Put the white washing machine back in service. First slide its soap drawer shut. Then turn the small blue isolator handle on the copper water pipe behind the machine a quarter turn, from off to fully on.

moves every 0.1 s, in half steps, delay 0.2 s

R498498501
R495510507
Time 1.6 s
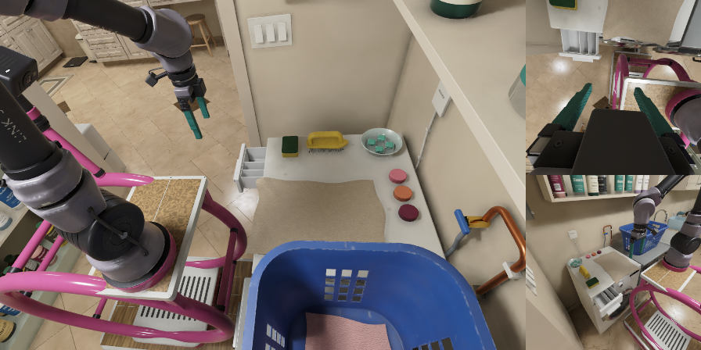C549 R440618400500600500491500400080e402502328

R492530518
R490554533
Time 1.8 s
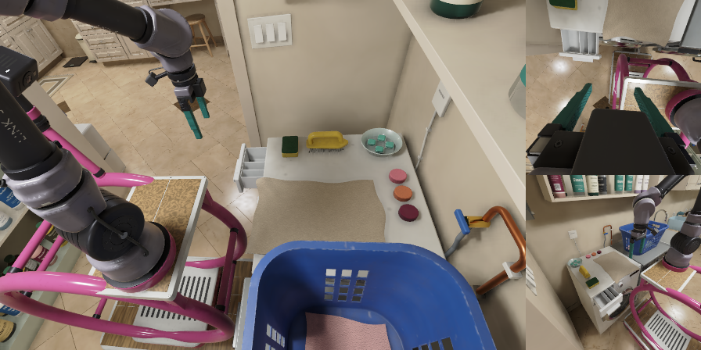C549 R440618401500600500491500400080e402502328

R485574544
R482586551
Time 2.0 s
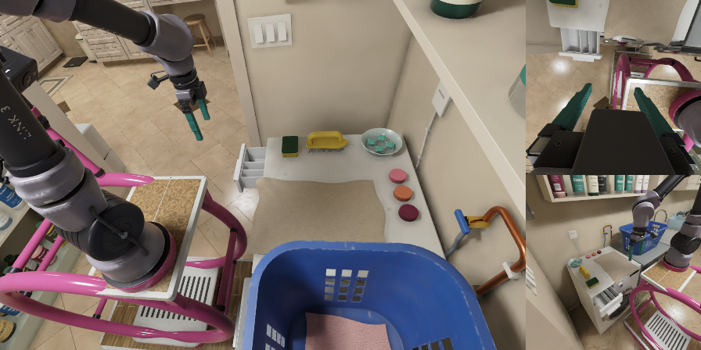C549 R439622403500600500491500400080e403502331

R481592553501500497460
R482592555501500497460
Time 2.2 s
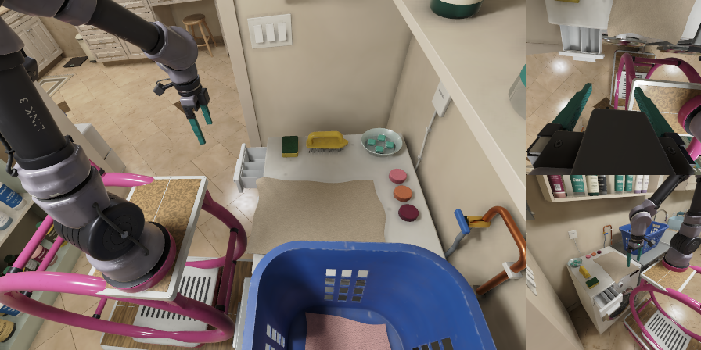C549 R438631408500600500491500400080e407503339

R482592555502502495460
R484592554501502493500
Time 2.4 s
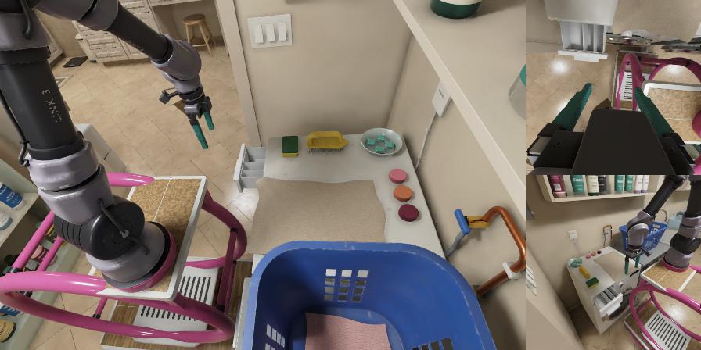C549 R436641414501600499491499400080e411506349

R484592554500504491460
R484594554501504488460
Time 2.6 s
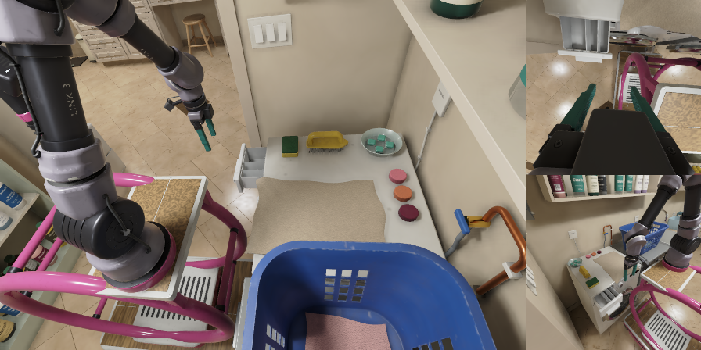C549 R434651420502600499490499401050e414510361

R484592554500504484500
R486592553499504482500
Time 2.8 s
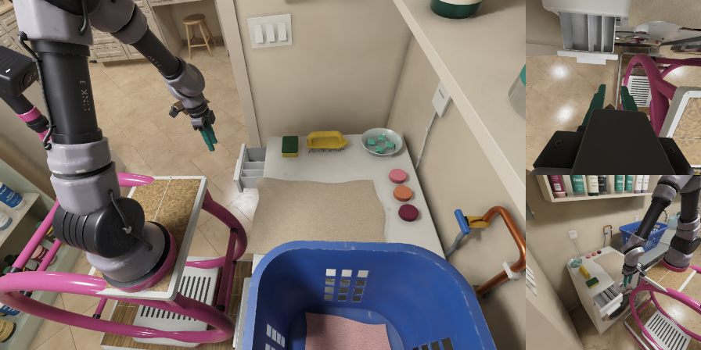C549 R433662426506600498488499401013e415516372

R486592553499506482500
R489592551498506480500
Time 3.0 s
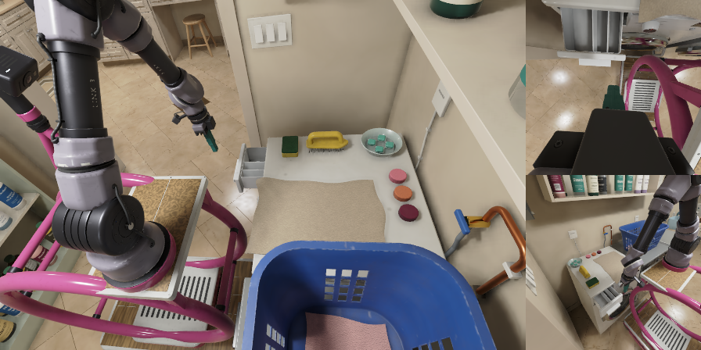C549 R431672432511599497487499401000e412522384

R488592550497506479500
R491592546498506476500
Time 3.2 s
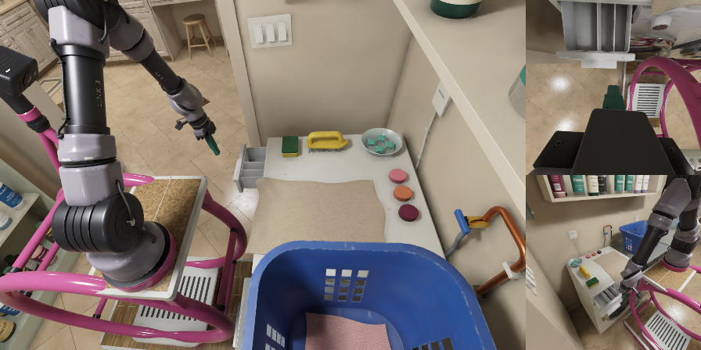C549 R430682437517598496484499401000e406531395

R492590541497506474500
R496570530497506474500
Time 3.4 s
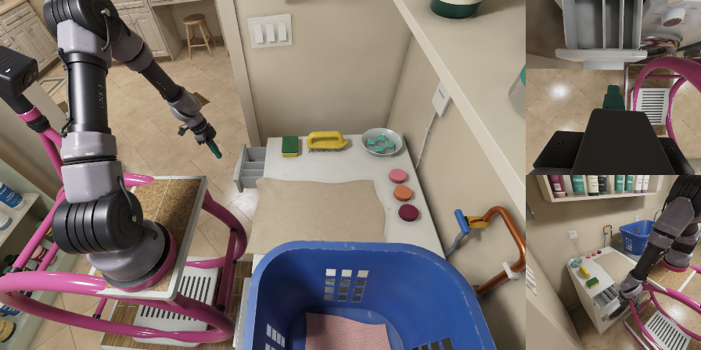C549 R429693442525597494482498402000e397541405

R499544514499506478500
R501520506500504487500
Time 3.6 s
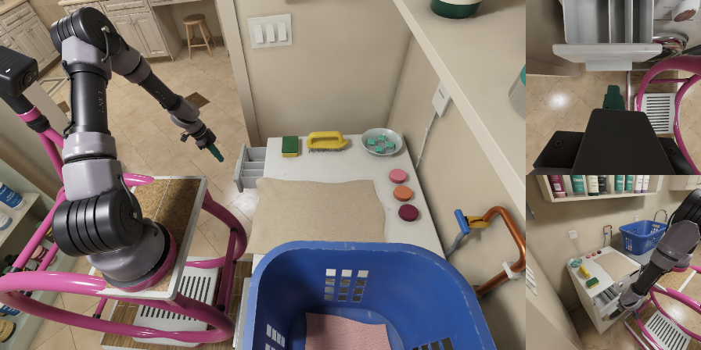C549 R428703446534594492480498402000e387553413

R501506502
R500498500501500497500
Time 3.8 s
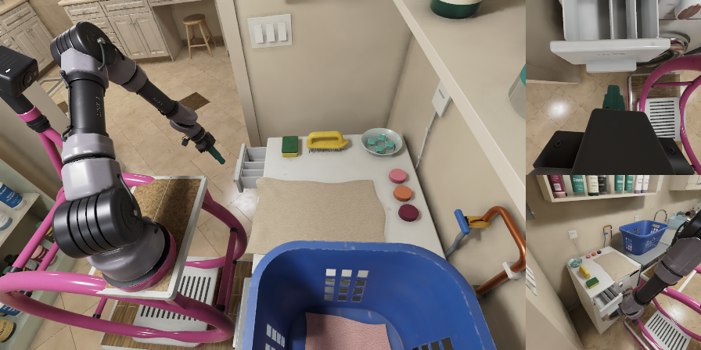C549 R428706448540591490477500403000e378561416

hold
R499498498
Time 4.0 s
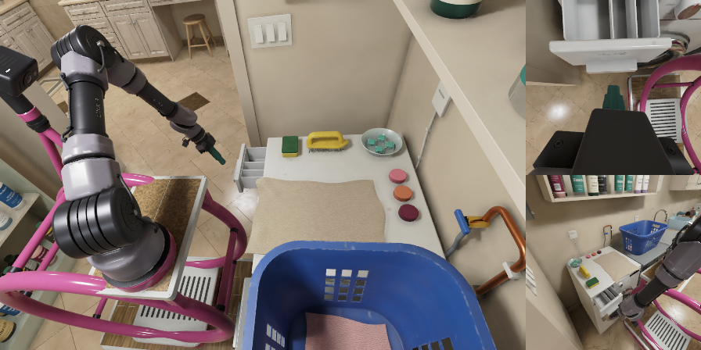C549 R429707448541591490477500403000e376563417

R513502500
R532508501
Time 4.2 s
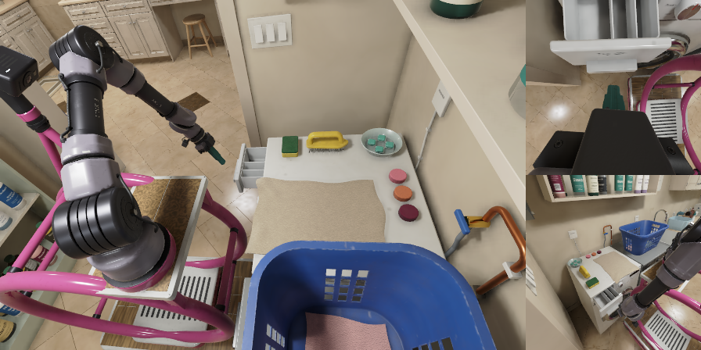C549 R428707448541590490477500403000e375563417

R554510503
R564512501
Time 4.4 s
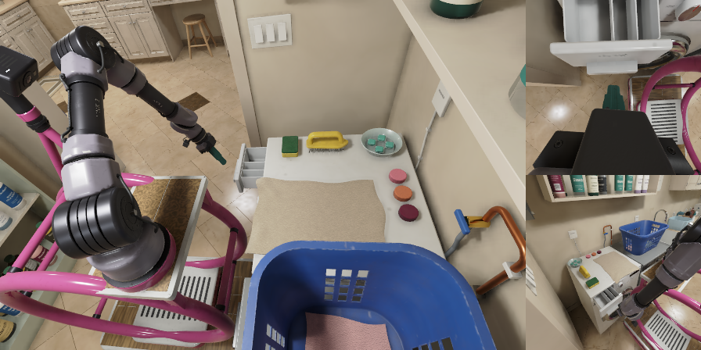C549 R430707448541590490477500403000e376564417

R570508499
R566502496
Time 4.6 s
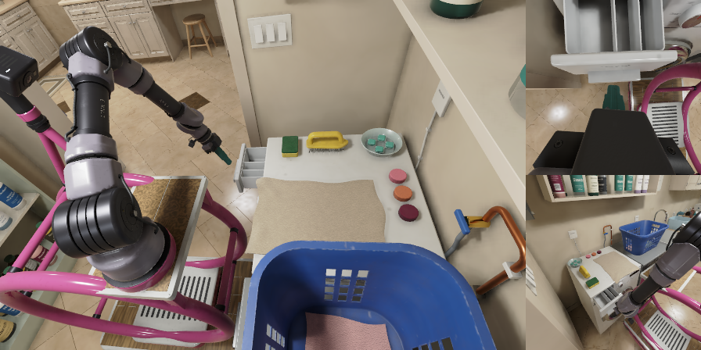C549 R437709448541590490477500403000e380565419

R562500496
R562498493
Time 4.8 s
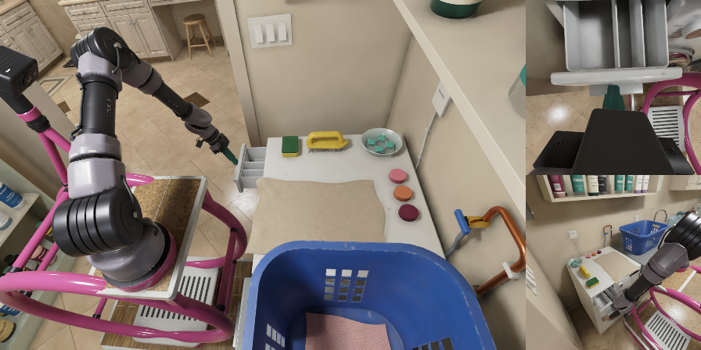C549 R444710448541590490477500403000e385567420

R562498493
R564498492
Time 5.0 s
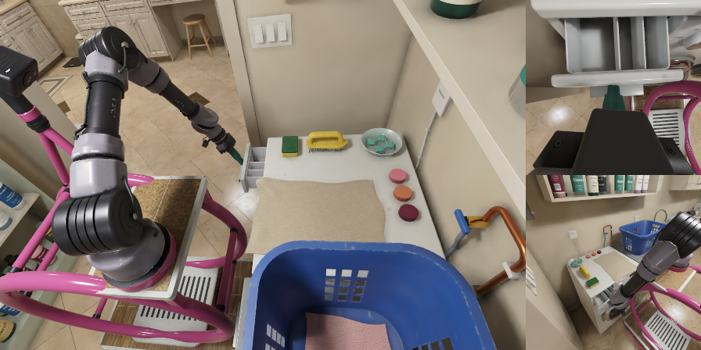C549 R451710448541591490477500403000e390567421

R562498493
R562498493500500500500
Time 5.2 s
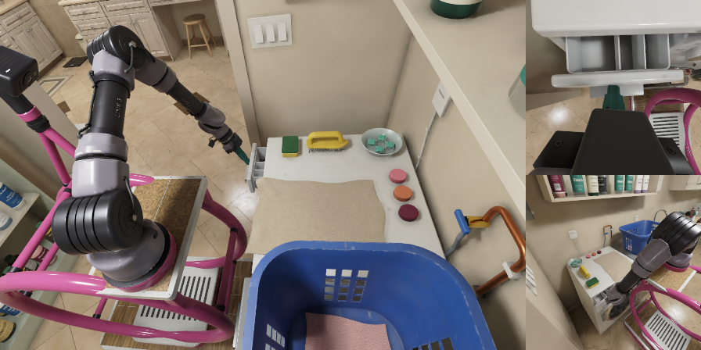C549 R458710447541591490477500403000e395567421

R553498494
R540498494
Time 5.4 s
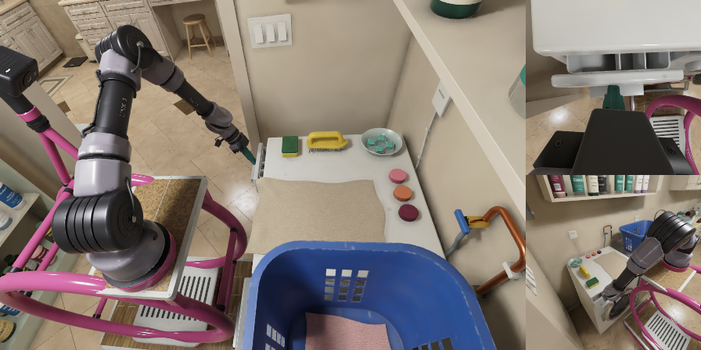C549 R465710446541591490477500403000e400568421

R529498495
R525498496
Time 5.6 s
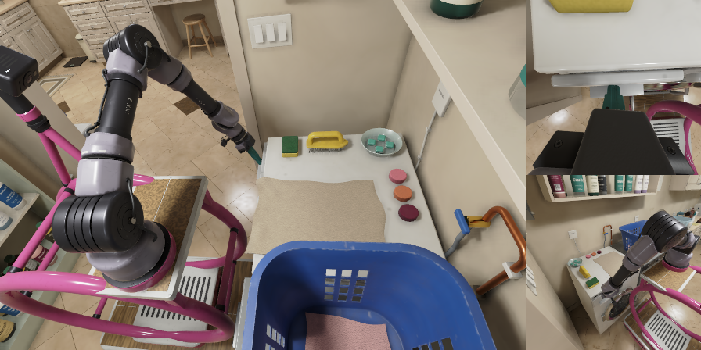C549 R470710446541591490477500403000e405568421

R519498497
hold
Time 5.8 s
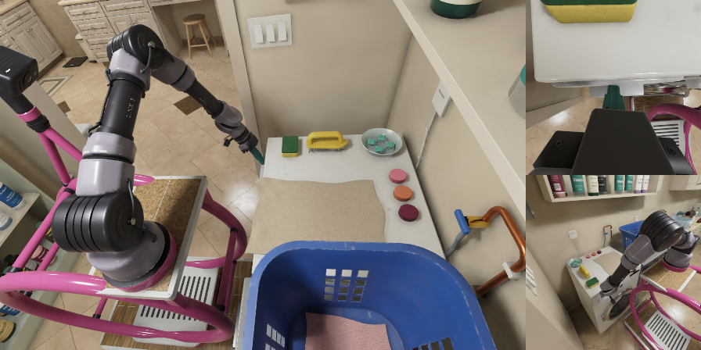C549 R473710446541591490477500403000e408568421

hold
R499478498504502498500
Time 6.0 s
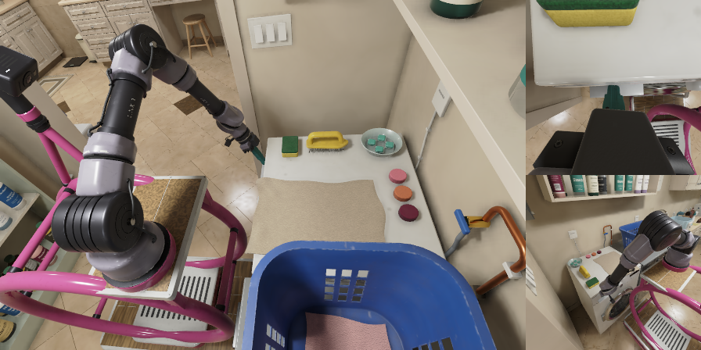C549 R473710446540591490477500403000e409568421

R492452498509504500500
R485422492512508501500
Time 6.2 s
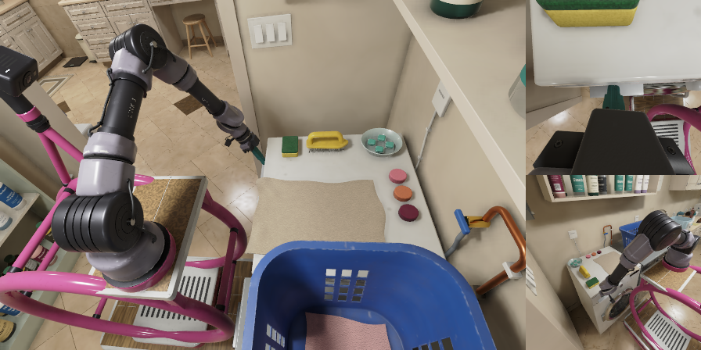C549 R473710445540591490477500403000e409568421

R480406484515510503500
R490398473520510503500
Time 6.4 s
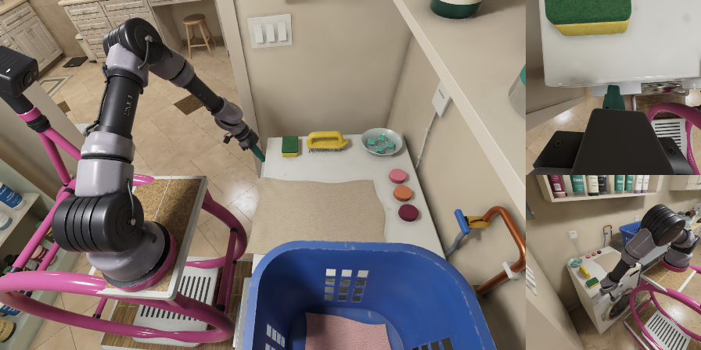C549 R473704445540592493475504403000e409564419

R508398464520508503500
R523404454520508503500
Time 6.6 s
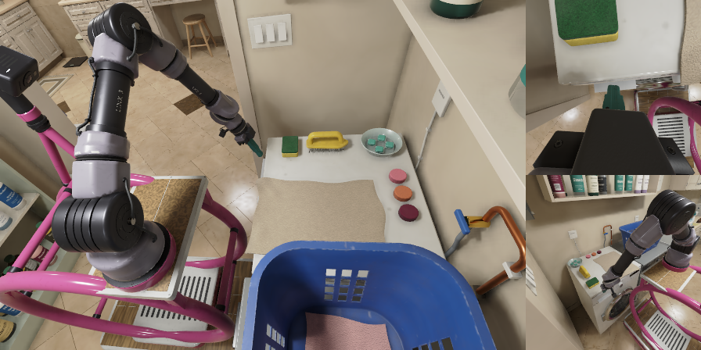C549 R471693443538592498472509405000e407554414

R537412446522508502500
R548424442523508501500
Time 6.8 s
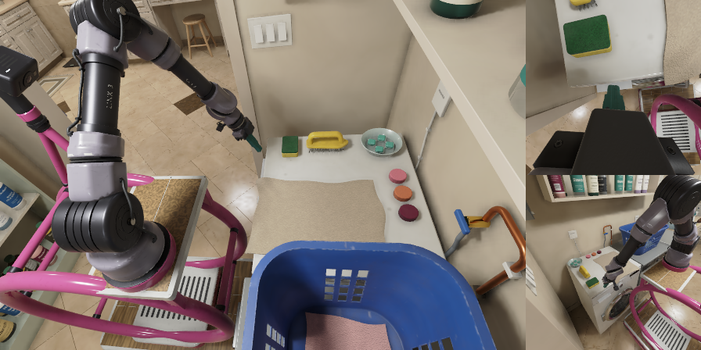C549 R472682439538593504469516406000e408543406

R555434438525510500500
R564446433524512498500
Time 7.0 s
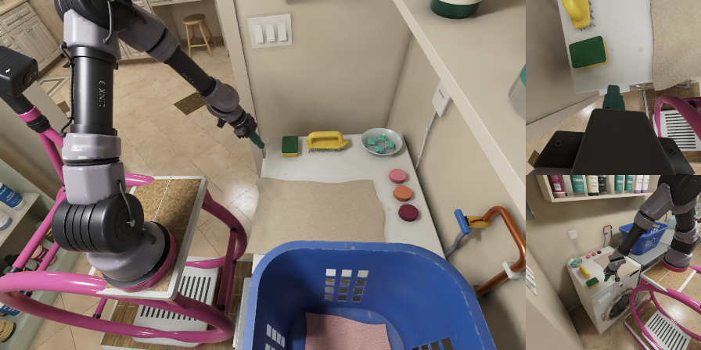C549 R477673433537592510466524409000e411534398

R571456430525514496500
R576466427526518493500e543478454
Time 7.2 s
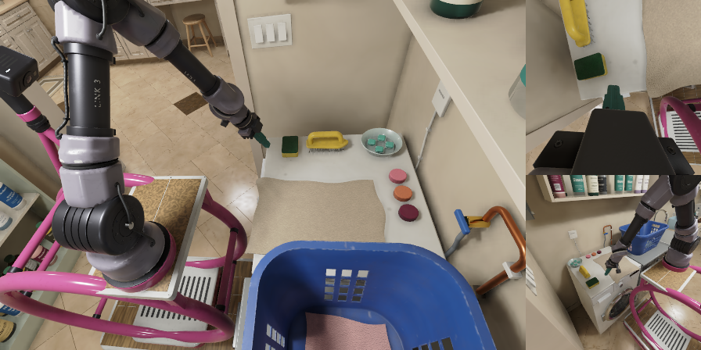C549 R483667426538591518462533413000e416527389

R581474427527520490500e537490471
R581484427525520487500e535502488
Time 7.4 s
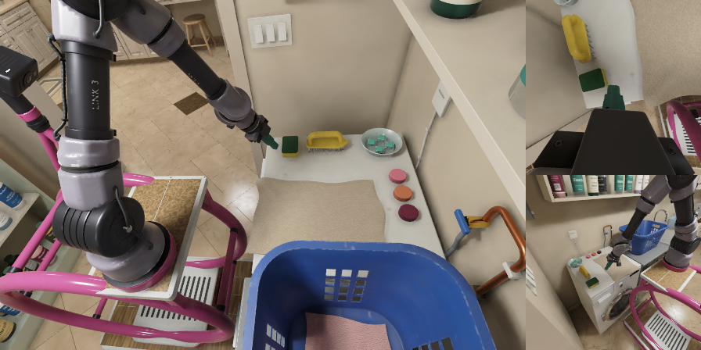C549 R491663418541588524458541419000e421523382

R582488424524522482540e538512498
R583488423523524479500e541518505
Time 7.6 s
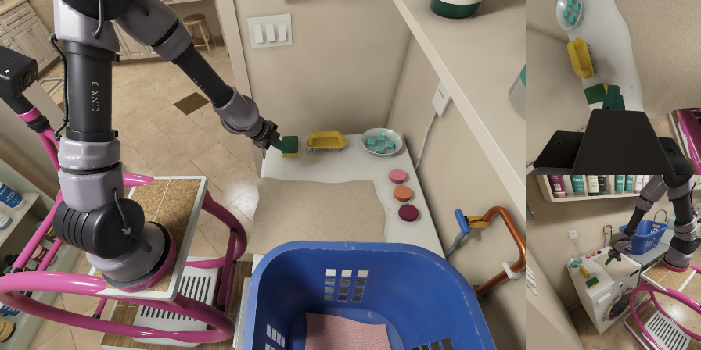C549 R500661411546584529454550427000e425522378

R584488420520524478500e546524509
R582488421520524478500e550528512
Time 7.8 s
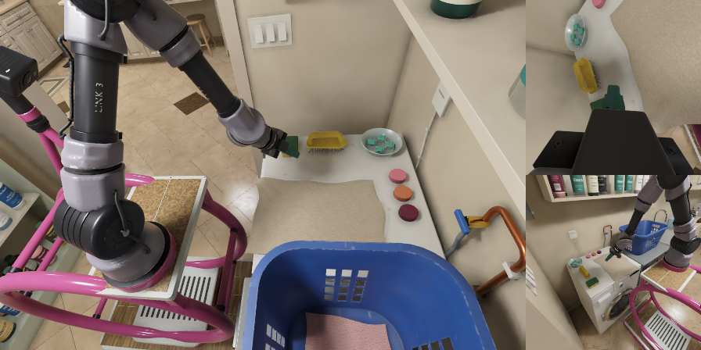C549 R509660402554578531452560436000e429523378

R581488419520524478500e556534511
R580488418519524476500
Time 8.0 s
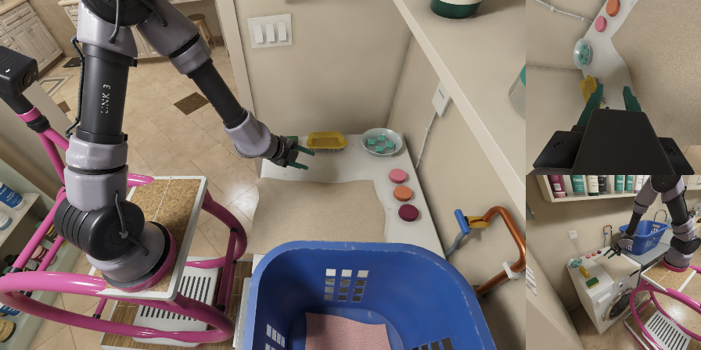C549 R518658394563571531452568445040e434525378

R580488418518526474500
R580486418517526473500
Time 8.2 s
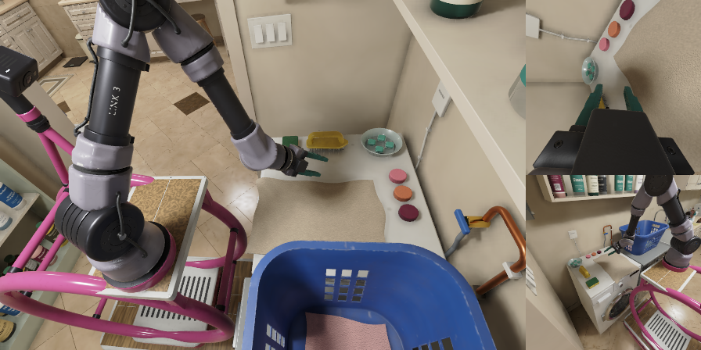C549 R527657385571563530453575454040e440528379

R580486418515524474500e567550502
R580486416515524474500e566554500
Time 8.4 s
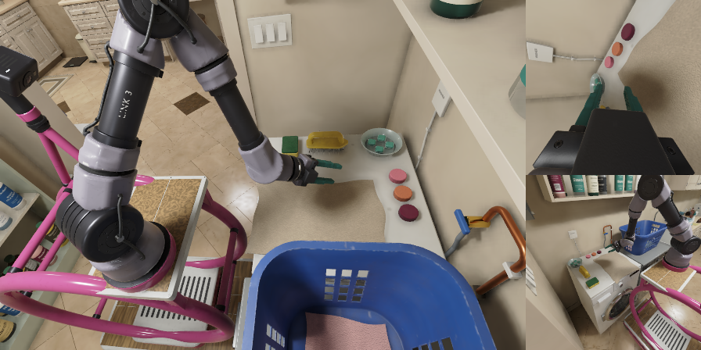C549 R536656376580554527456582464040e448533379

R578486417514524472500e568554495
R578486417514524472500e569556488
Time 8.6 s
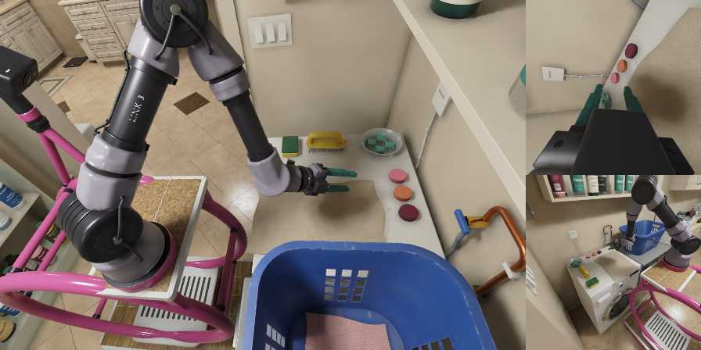C549 R545655367587545522462588472040e455537379

R576486418514524472500e567558484
R577486415514524472500e565560481
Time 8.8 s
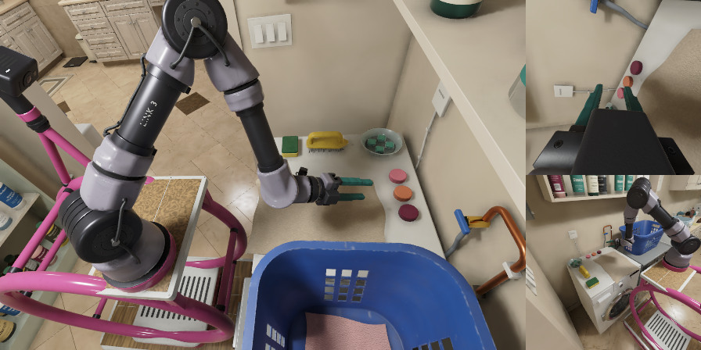C549 R553654358592535516469593480040e462543378

R574488414513524470500e563560477
R571490416512524471500e558560477
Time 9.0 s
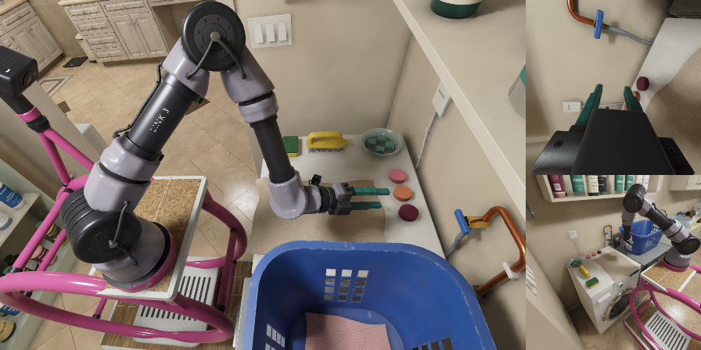C549 R562653349597524510477596487040e469549376

R565490424511522474500e549556478
R552490440509516479500e538546482
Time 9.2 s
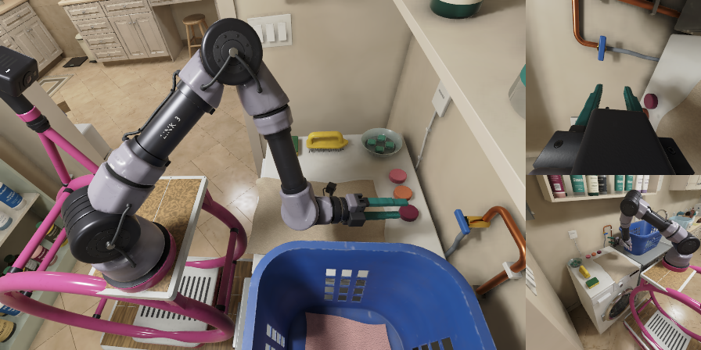C549 R570652339599513502487599493040e476555374

R534494459506512485500
R515496478
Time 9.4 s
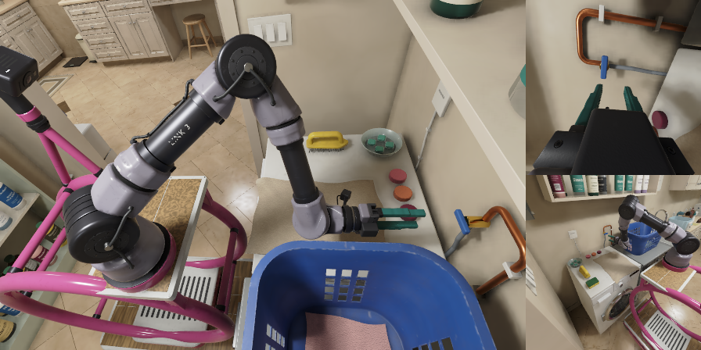C549 R577651331600505495495600498040e482562371

hold
R498494501
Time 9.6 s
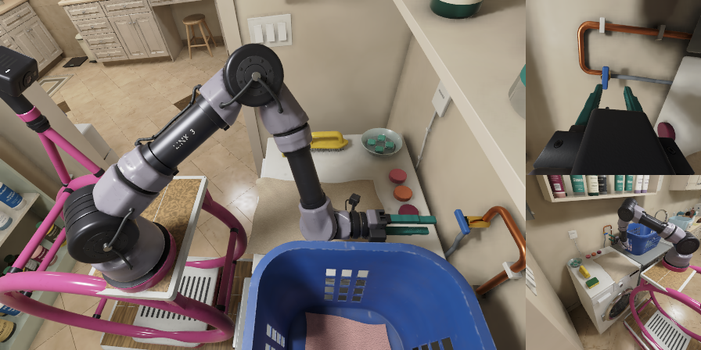C549 R580651327600500491499600500040e485565369

hold
hold
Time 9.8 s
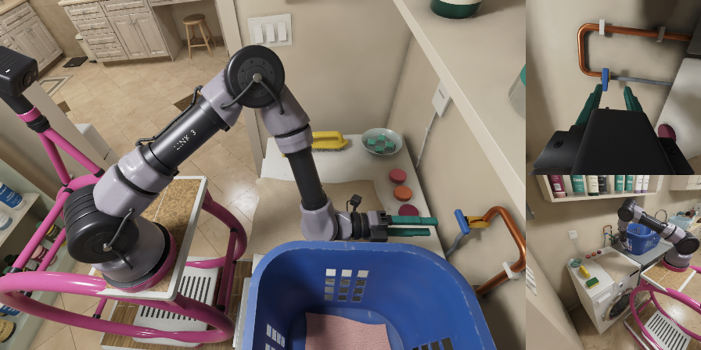C549 R580651327600500491500600500040e485566369

hold
hold
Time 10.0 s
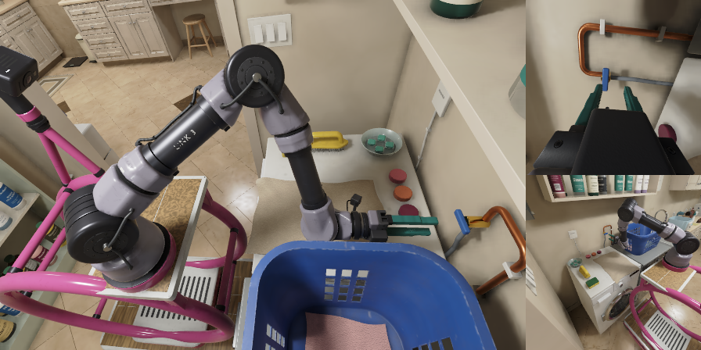C549 R580650327600500491500600500040e485566369

R496494502
hold
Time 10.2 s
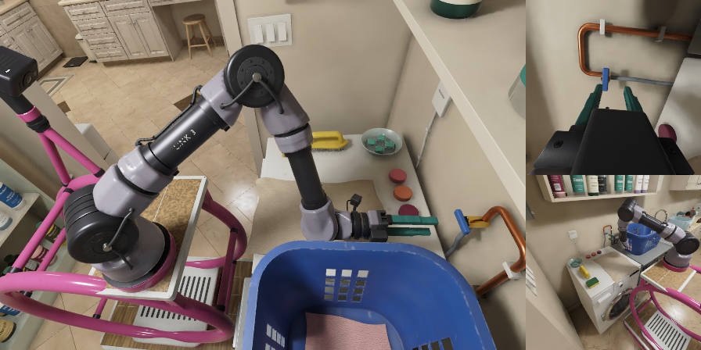C549 R580650327600500491500600500040e485566369

hold
hold
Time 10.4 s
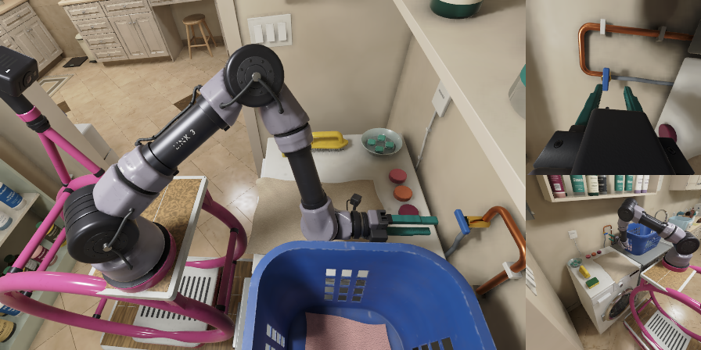C549 R580650327600500491500600500040e485565369

R509490500
R523480501
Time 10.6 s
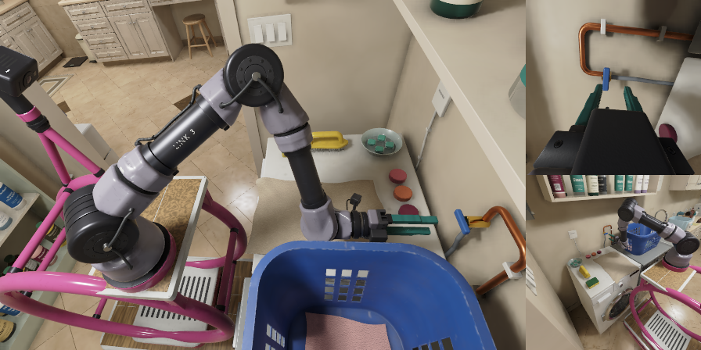C549 R580650327600500491500600500040e485565369

R537476501
R543480499
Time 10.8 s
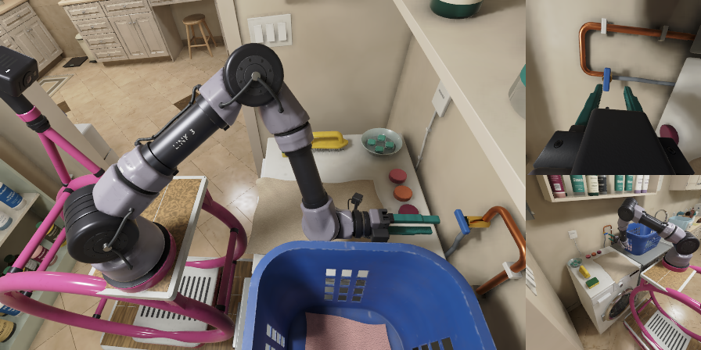C549 R582649327600500491500600500040e485565369

R542486498
R533492498e506510499
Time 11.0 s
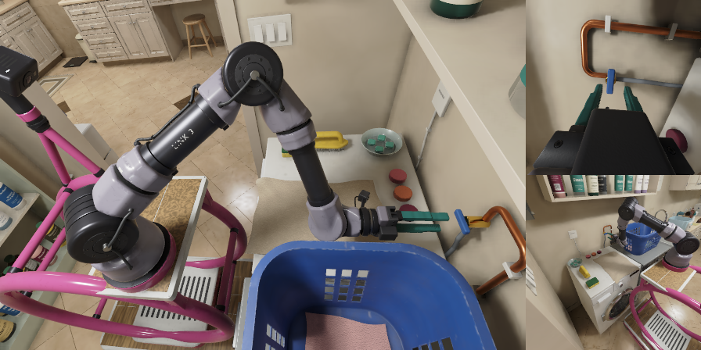C549 R586647327600500491500600500040e485564368

R524496498
R518498499
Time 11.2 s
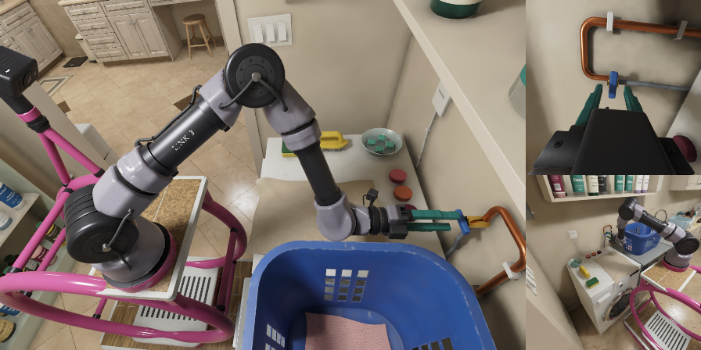C549 R591646327600500491500600500040e486564367

R511496499
hold
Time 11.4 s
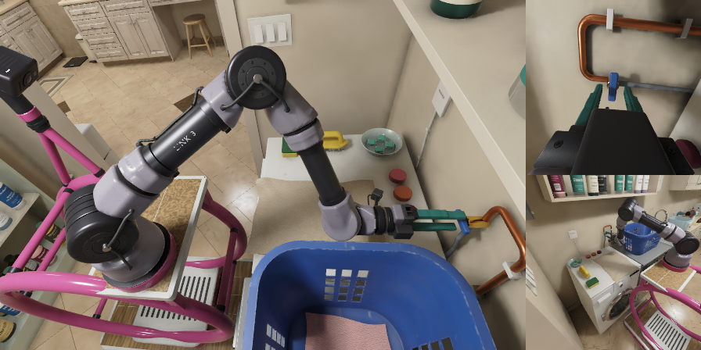C549 R594646327600500491500600500040e486565367

R498496501
R497496499502500499460
